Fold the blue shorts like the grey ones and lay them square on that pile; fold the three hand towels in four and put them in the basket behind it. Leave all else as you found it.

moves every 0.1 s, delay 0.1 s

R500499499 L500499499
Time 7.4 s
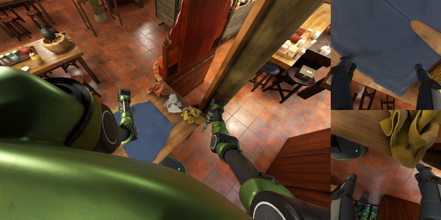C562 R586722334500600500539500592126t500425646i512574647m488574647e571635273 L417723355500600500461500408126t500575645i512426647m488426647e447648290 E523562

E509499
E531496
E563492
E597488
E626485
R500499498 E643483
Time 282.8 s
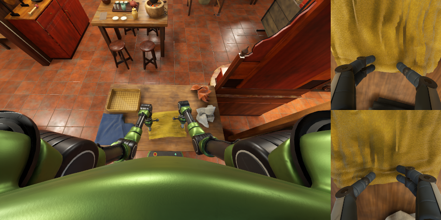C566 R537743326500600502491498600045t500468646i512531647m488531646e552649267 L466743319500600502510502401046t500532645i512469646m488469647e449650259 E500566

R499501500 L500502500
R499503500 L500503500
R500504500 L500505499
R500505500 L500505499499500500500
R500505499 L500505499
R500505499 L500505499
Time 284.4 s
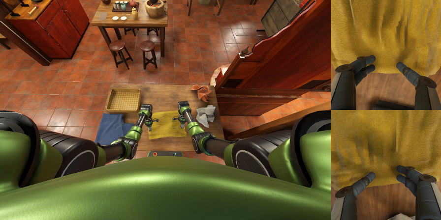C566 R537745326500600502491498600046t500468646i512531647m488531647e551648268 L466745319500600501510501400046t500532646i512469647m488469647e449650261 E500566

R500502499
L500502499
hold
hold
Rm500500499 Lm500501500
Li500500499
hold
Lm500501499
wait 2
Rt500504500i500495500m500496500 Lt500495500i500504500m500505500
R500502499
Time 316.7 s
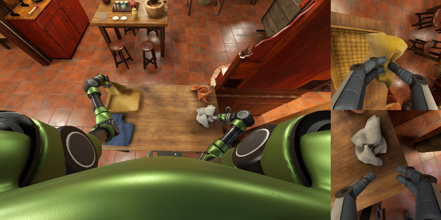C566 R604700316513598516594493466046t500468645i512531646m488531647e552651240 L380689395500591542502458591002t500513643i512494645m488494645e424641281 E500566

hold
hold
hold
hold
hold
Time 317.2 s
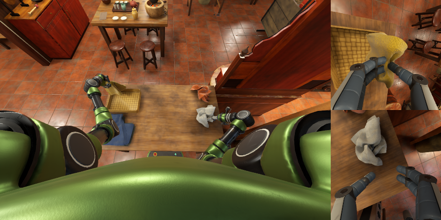C566 R604700316513598516594493466046t500468645i512531646m488531647e552651240 L380689395500591542502458591002t500513643i512494645m488494645e424641281 E500566

hold
hold
hold
L500503498
L500507498
L499514498
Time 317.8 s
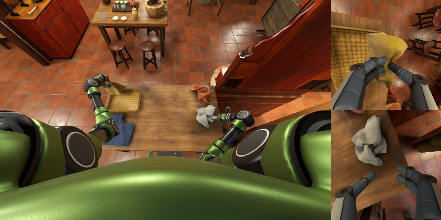C566 R603700316513598516594493466046t500468645i512531646m488531647e552651240 L380689395500591542502458591002t500513643i512494645m488494645e424641281 E500566

L499518498
L499521499
L499521500
L499519505
L499515511501499501500
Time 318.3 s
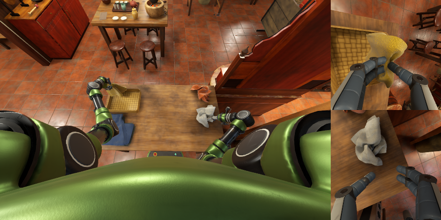C566 R604700316513598516594493466046t500468645i512531646m488531647e552651240 L379698395500591542502458591002t500513643i512494645m488494645e423640283 E500566

L499511517502499501500
L500508519503500500500
L500505521503500500500
L500504521503500500500
L500505521
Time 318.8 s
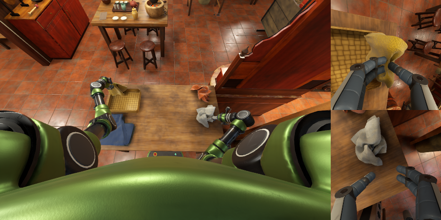C566 R603700316513598516594493466046t500468645i512531646m488531647e552651240 L379702402499590544503456590002t500513643i512494645m488494645e420636289 E500566

L501508519502500500500
L501512515
L501516508
L500515497499499500500
L500512487498499500500
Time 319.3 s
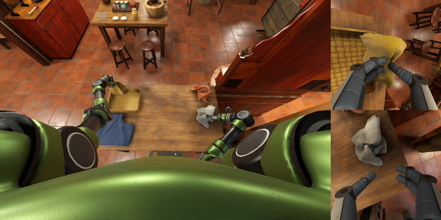C566 R604700315513598516594493466046t500468645i512531646m488531647e552651240 L379706410499589546503454589002t500513643i512494645m488494645e416627299 E500566

L500509479497499500500
L500506476496500500500
L501507476496500500500
L501507477496500500500
L501509479495500500500
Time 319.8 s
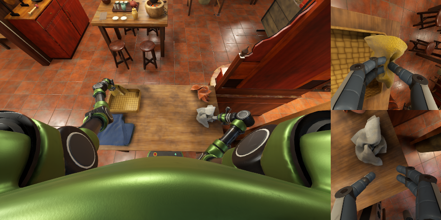C566 R604699315513598516594493466046t500468645i512531646m488531647e552651240 L378711403499591542503458591002t500513643i512494645m488494645e417631295 E500566

L500510479495500500500
L500512480495500500500
L500512479496499500500
L500512480496499500500
L500512480496499500500
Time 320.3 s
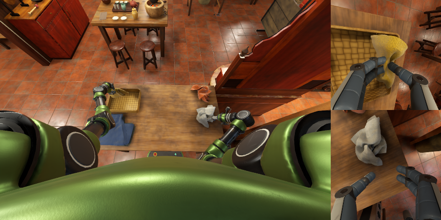C566 R604700316513598516594493466046t500468645i512531646m488531647e552651240 L379716394499593536503464593002t500513642i512493645m488494645e419636288 E500566

L500512480495500500500
L501513480495500499500
L500513480495500500500
L500513480495500500500
L500513480495500500500
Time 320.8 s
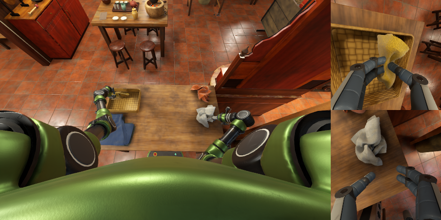C566 R603700316513598516594493466046t500468645i512531646m488531647e552651240 L378722386499595530503470595002t500513642i512493645m488494645e420638285 E500566

L500512480495500500500
L500511479495500500500
L500511479496499500500m500523487
L500511479495499500500
L500511479495500500500
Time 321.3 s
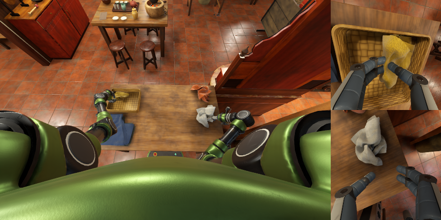C566 R604700316513598516594493466046t500468645i512531646m488531647e552651240 L378727378499597524503476597002t500512642i512493645m488494645e421639282 E500566

L499510479495500500500
L499510479495500500500
L500508482496500500500
L500506486496500500500
L500503491
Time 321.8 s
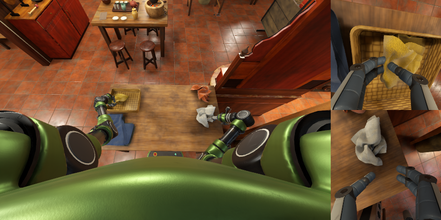C566 R604700316513598516594493466046t500468645i512531646m488531647e552651240 L378732370499599517503483598002t500512642i512493645m488494645e422641279 E500566

hold
hold
hold
R501498499500501500500 L501490502501500500500
R502497499 L502480505
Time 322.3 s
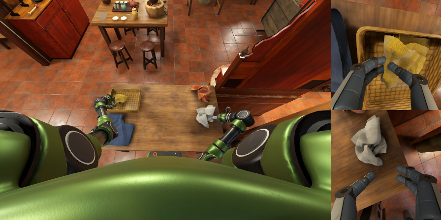C566 R604699316513598516594493466046t500468645i512531646m488531647e552651240 L378732368499599515503485599002t500512642i512493645m488494645e422642278 E500566

R503496499501502500500 L503465510503499500500
R504496499501503501500 L505454513503499499500
R504496499 L506447515504499499500
R504496499501503501500 L509444515503500499500
R504495499501503500500 L512445514503503500500
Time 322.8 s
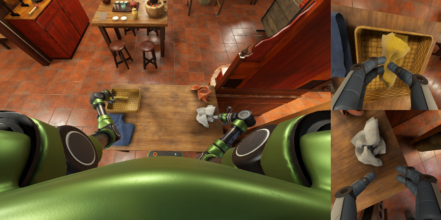C566 R605698316513598516593494463046t500468645i512531646m488531647e552651241 L379717373500598519502481598002t500512642i512493645m488494645e425643275 E500566

R504494499501503500500 L516445513502505501500
R505493499501504500500 L522447511501507501500
R506493499501505501500 L527449509500507502500
R507492499501505501500 L535455507500507502500
R507492499501505501500 L542461504499507501500
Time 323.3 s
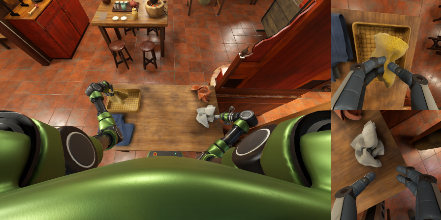C566 R607696316513598517591495458046t500468645i512531646m488531647e552651241 L387695378500598521510479597002t500512642i512493645m488494645e428645274 E500566

R506492498501505501500 L547469501499510501500
R506492498501505501500 L549475499499513502500
R506492499501505500500 L551481498498517502500
R506492499501505500500 L553484497498519503500
R506492499501505500500 L555486496498520502500
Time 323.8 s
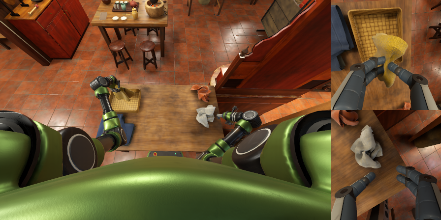C566 R609693316513598517588497452046t500468645i512531646m488531647e552651242 L407684379500598520527481595002t500512642i512493646m488494645e434646272 E500566

R506492499501505501500 L557487495498520503500
R507492499501505501500 L557488495498519502500
R507492499501505501500 L558489495498518502500
R507492499501505501500 L558490495497518502500
R506491499501505500500 L558490495498518502500
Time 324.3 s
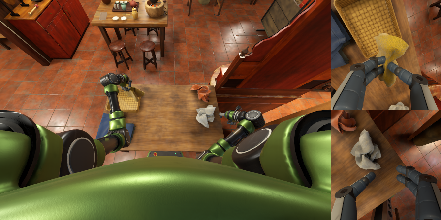C566 R611689316513598517584498446046t500468645i512531646m488531647e553651242 L430679378501599517551485584001t500512642i512493646m488494645e439647272 E500566

R506491499501505500500 L557490495498518502500
R506491499501505500500 L557490495498518502500
R506492499501505501500 L557491495498518503500
R506492499501505501500 L558491495498518503500
R506492499501505501500 L558492494498518502500
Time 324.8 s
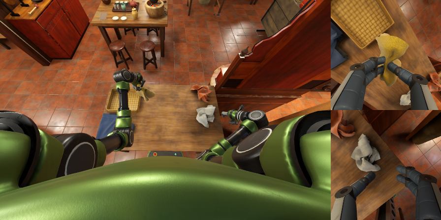C566 R614686316514597518579500439046t500468645i512531646m488531647e554651244 L456675376501599513573491567001t500511642i512493646m488494645e445646274 E500566

R506492499501505501500 L558492494497518502500
R505492499501505500500 L557492494497518502500
R505491499501505500500 L557491494498517502500
R505491499501505500500 L557492494498516501500
R506491498502505501500 L557492494498515500500
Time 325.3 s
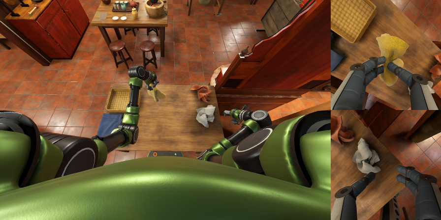C566 R616683316515597518575501434046t500468645i512531646m488531647e555651244 L478673374500600510587495549001t500511641i512493646m488494645e450645278 E500566

R506492498502505501500 L557493494497514500500
R506492499501505501500 L557493494497514500500
R505492499501505500500 L557493494497515500500
R504493499501505500500 L557493495497515500500
R503494499501504500500 L557493494497516500500
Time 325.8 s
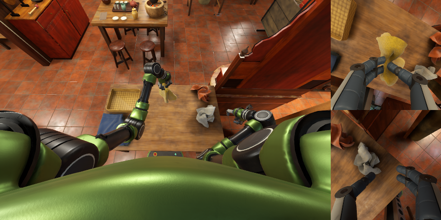C566 R619680316515597518570503429046t500468645i512531646m488531647e556651245 L501670372501600506595498531000t500511641i512493646m488494645e458641284 E500566

R503495499501503500500 L557494494497516500500
R502495499500503500500 L557493494497516500500
R502495499 L556494494497515500500
R502495499500502501500 L548494495498513500500
R502495499501502501500 L537495496498511500500
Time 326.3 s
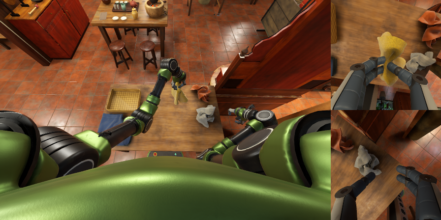C566 R620678316516597518567503426046t500468645i512531646m488531647e556651245 L525668371500600501600499509000t500511641i512493646m488494645e469634292 E500566

L522496497
hold
hold
hold
hold
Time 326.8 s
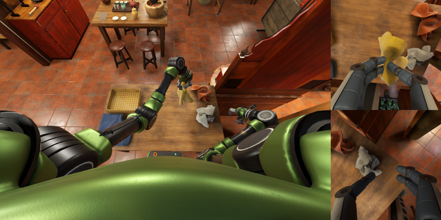C566 R621677316515597519566505425046t500468645i512531646m488531647e556651245 L533667370500600499600500502000t500511641i512493646m488494645e474630296 E500566

hold
L499499499500501500500
hold
R499500498 L499500499
R499504498e500505500 L499504499e500505500
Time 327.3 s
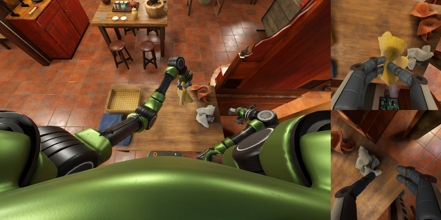C566 R621677316515597519566505425046t500468645i512531646m488531647e556651245 L533667370500600499600500502000t500511641i512493646m488494645e474630296 E500566

R499511498e500512500 L499511499e500512500
R499520499e500520500 L498520498e500520500
R499528499e499525500 L499528499e500525500
R499531499e499527499 L499532499e500528500
R499532499e499528499 L499532499e500528500
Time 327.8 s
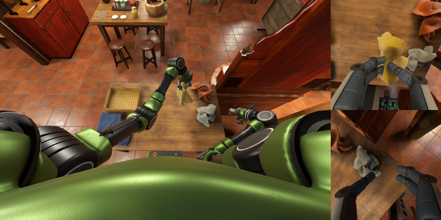C566 R621678316515597519566505425046t500468645i512531646m488531647e556650245 L533668370500600499600500501000t500511641i512493646m488494645e474629296 E500566

R499528499e500528500 L499528499e500528500
R499526499e500528500 L499526499e500528500
R499526499e501528500 L499526499e500528500
R499526499e501528500 L499526499e500527500
R499527499e500528500 L499526499e500527500
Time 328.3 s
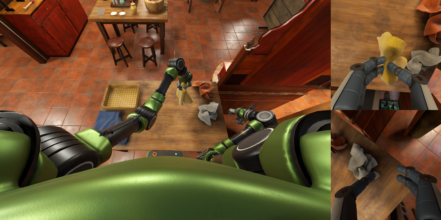C566 R621679316515597519566505425046t500468645i512531646m488531647e556651245 L533669370500600499600500501000t500511641i512493646m488494645e474630296 E500566

R499526499e500528500 L499527499e500527500
R499524499e501528501 L499524499e500527501
R499518499e502525501 L499518499e501524501
hold
hold
